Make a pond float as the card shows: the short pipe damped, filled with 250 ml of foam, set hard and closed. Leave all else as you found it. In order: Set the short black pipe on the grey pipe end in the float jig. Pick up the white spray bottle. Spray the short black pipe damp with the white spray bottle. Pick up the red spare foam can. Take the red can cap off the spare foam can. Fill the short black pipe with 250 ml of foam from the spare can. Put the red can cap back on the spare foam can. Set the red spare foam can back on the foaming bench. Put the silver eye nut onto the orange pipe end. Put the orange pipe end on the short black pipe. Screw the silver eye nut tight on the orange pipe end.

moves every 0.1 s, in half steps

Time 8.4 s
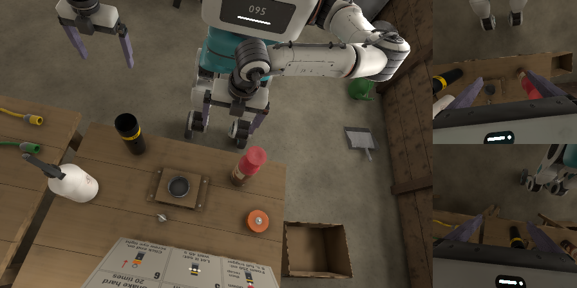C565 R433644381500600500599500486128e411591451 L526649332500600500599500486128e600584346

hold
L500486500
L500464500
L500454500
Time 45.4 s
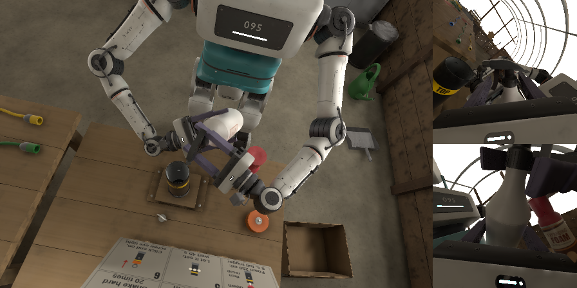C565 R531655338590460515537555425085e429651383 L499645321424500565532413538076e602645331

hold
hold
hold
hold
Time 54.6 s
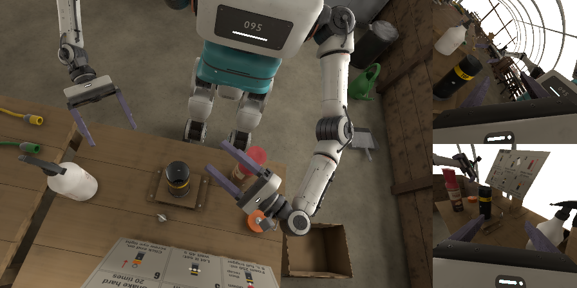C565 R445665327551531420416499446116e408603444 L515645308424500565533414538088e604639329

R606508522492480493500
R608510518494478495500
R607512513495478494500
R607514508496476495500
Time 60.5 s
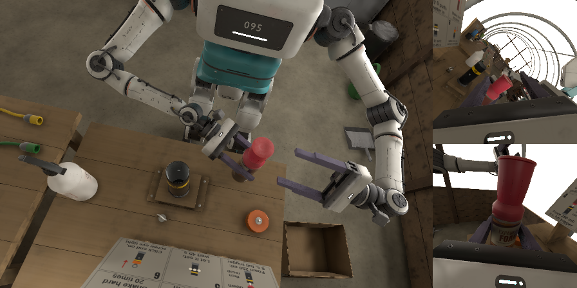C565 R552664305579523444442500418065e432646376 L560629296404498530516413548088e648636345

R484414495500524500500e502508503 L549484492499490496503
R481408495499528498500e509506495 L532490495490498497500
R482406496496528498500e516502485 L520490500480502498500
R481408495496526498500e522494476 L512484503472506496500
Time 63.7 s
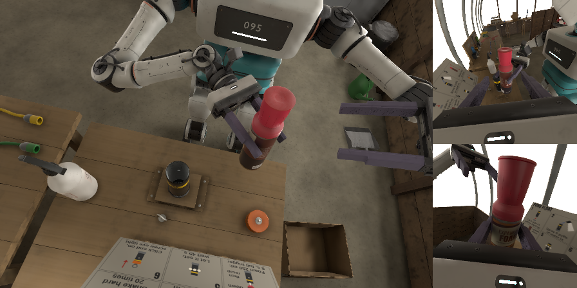C565 R545615302556509418418497443065e439641366 L568589302413542524527500596091e647610338

R502156503438498479500e533374429
R501192507443500476500
R498446504488500494500
R498718497538500516500e468586540
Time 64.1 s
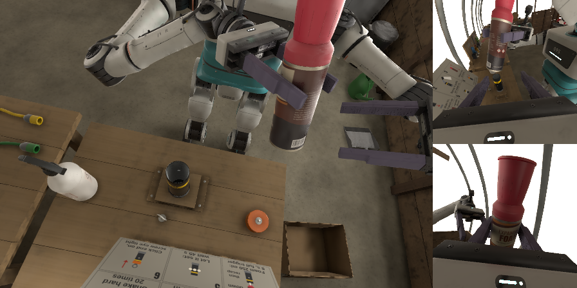C565 R545574303557483419418489444065e444621356 L569589302413542524527500596091e647610338

R495846494561502523500e466636564
R498812501560504522500e477602558
R501554504514500505500e495512509
R501280502462498487500e513424455
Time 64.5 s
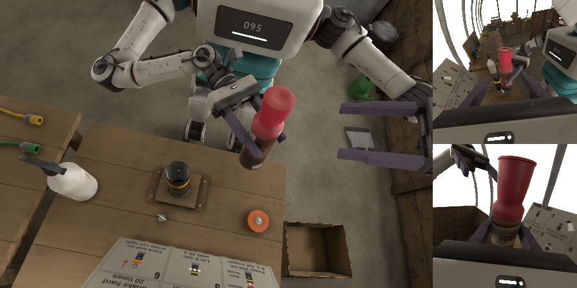C565 R545607302557504418418495443065e439641366 L568589302413542524527500596091e647610338

R502156503437498478500e532374430
R502192506442500477500e543388444
R498446504489500496500e508488491
R496718498538500516500
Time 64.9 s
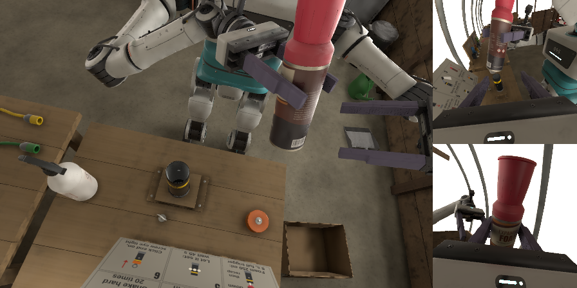C565 R545574303557484420418489444065e444621356 L569589302413542524527500596091e647610338

R494846492561502523500
R497814500560504522500e478604560
R502558506514502505500e502520509
R502282503462498487500e517426454
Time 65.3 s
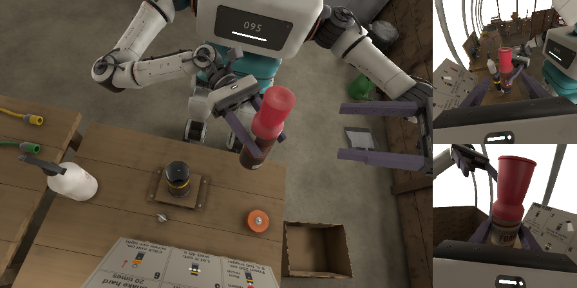C565 R545607302557504418418495443065e439641366 L568589302413542524527500596091e647610338

R502156503438496479500e532374430
R499194506442500477500
R498446504488500494500
R498718497538500516500e471584541
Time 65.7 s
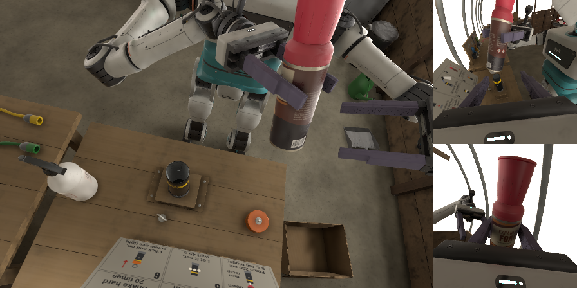C565 R546574303557484420418489444065e444621356 L569589302413542524527500596091e647610338

R494844492561504523500e466634564
R498814501560504522500e478606560
R502556506514500505500e495514509
R501280502461498485500e514420453
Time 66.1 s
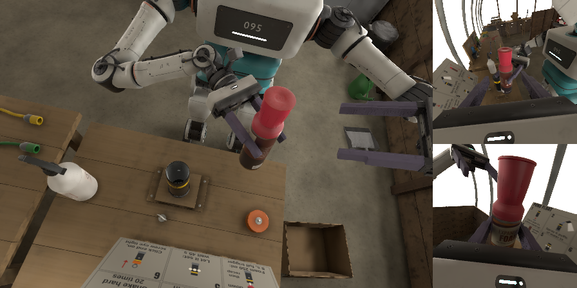C565 R545607302557504418418495443065e439641366 L568589302413542524527500596091e647610338

R501156504439498477500e532372430
R501194507443500479500e538394445
R500446503489500496500e508488491
R498718497538500516500e471588541
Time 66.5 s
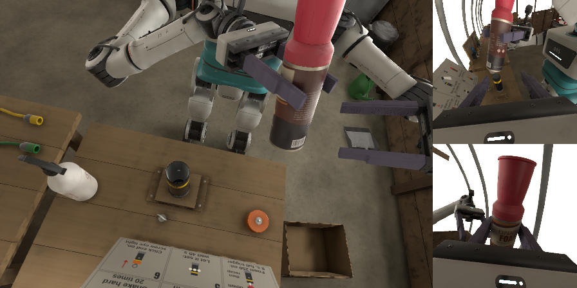C565 R546574303557484419418489444065e444622356 L569589302413542524527500596091e647610338

R495846494561502523500
R498814501560504522500
R501556504514500505500e496514511
R501280502462496487500e514426456
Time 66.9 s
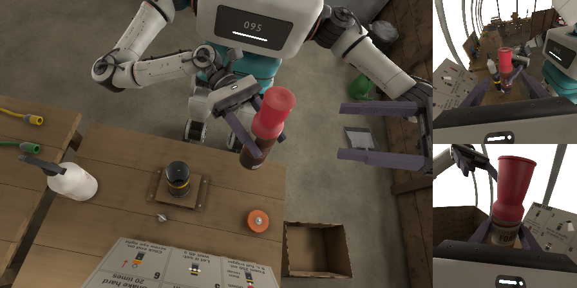C565 R545607302557504418418495443065e439641366 L568589302413542524527500596091e647610338

R501154504437498478500e533374429
R501192507442500477500e540390444
R500446503488500494500e507486492
R498718497538502516500e469586539
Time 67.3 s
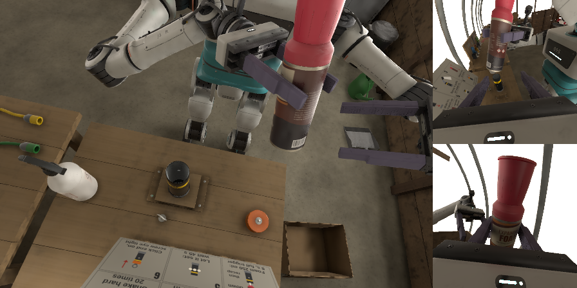C565 R545574303557483420418489444065e444622356 L569589302413542524527500596091e647610338

R494846492561504523500e465632565
R497838500566504522500e475610565
R501708507542502515500e488558540
R501568507516500508500
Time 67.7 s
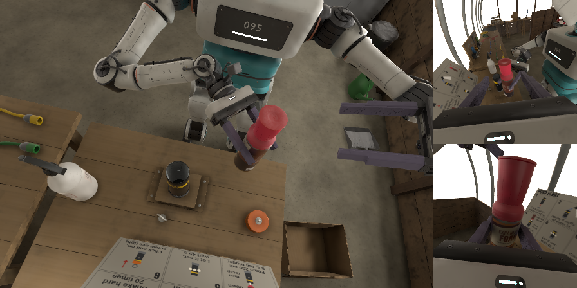C565 R545630303555519419417499444065e439645369 L568589302413542524527500596091e647610338

R500506503
hold
R500474500496500498500
R500344497471498489500
